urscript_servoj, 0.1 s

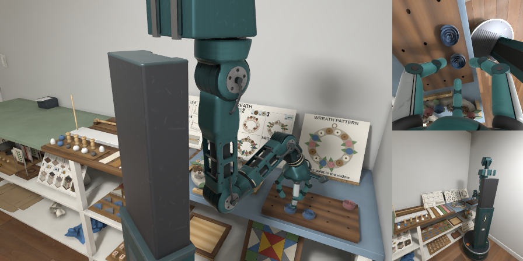R joints -1 -3 124 -11 -82 -166, 407 -16 943, 0 0 -100, -96 27 0, 53, tips 0 -34 153, 30 17 152, -30 17 152. Torso joints 780. Base. Camera -314 -512 1535, 49 79 -38, 85 -53 0
servoj([-0.0151, -0.0563, 2.1570, -0.1882, -1.4256, -2.8913])
rq_move(164)
set_thumb([0.000, -0.034, 0.153])
set_index([0.030, 0.017, 0.152])
set_middle([-0.030, 0.017, 0.152])
set_torso([0.780])
set_base([0.000, 0.000, 0.0000])

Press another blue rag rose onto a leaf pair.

servoj([-0.0182, -0.0574, 2.1572, -0.1915, -1.4239, -2.8893])
set_base([0.000, 0.000, -0.0001])
